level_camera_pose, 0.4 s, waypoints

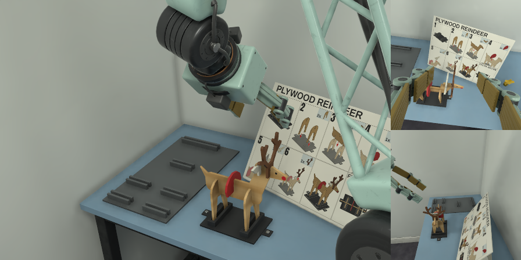R 100 478 954, 36 72 59, 84 2 -54, 100. Camera 845, -4 47 88, 100 8 0
R525619489536572559584502446100

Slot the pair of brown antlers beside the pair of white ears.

done
